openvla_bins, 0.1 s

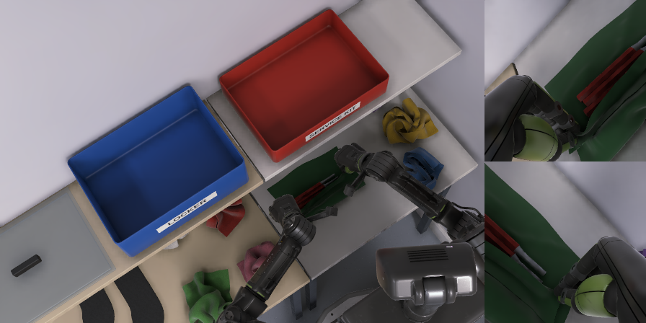R 305 26 2020, 9 36 93, -68 -66 33, 0, tips 10 46 124, 18 50 125, 3 50 127, -12 47 121, -28 49 109. L 141 157 1986, 10 37 92, 40 83 -38, 0, tips 14 -40 125, 23 -49 125, 5 -47 125, -12 -47 122, -27 -49 109. Base. Camera 1932, -10 -37 -92

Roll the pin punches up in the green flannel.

129 128 125 128 128 128 0 128 128 128 128 128 128 128 128 128 128 128 128 128 128 128 128 129 125 128 128 128 0 128 128 128 128 128 128 128 128 128 128 128 128 128 128 128 128 128 128
